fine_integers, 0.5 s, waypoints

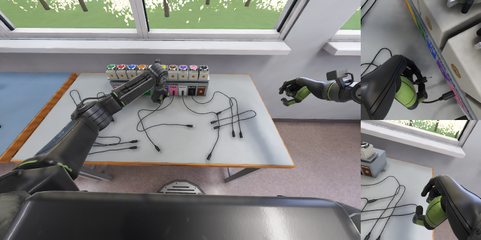R 466 -410 193, 15 40 -90, 98 -17 9, 13, tips 17 27 106, 17 67 108, 7 43 74, -10 40 66, -21 39 59. L 606 103 36, 25 -47 -85, 0 -87 49, 2, tips 17 -34 106, 19 -56 108, 6 -45 62, -10 -42 56, -22 -41 51. Base. Head 1 56. Camera 95 -1 558, 56 1 -83, 2 -100 0
46575,-40982,19313,-21853,-18668,-5683,1315,1677,2702,10596,1728,6688,10760,655,4345,7382,-999,4026,6612,-2119,3929,5932,60562,10279,3569,26130,858,3301,150,1735,-3420,10637,1923,-5647,10817,645,-4493,6241,-995,-4244,5581,-2164,-4104,5078,0,0,0,213,9697

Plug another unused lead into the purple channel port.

46583,-40984,19314,-21881,-18668,-5662,1324,1617,2718,10588,1726,6686,10753,655,4355,7340,-1007,3961,6547,-2085,3926,5937,62282,10375,3176,26171,2190,3056,0,1862,-4256,10276,2061,-4907,10426,647,-4495,6232,-1049,-4197,5640,-2089,-4028,5135,-1,-3,0,213,9693
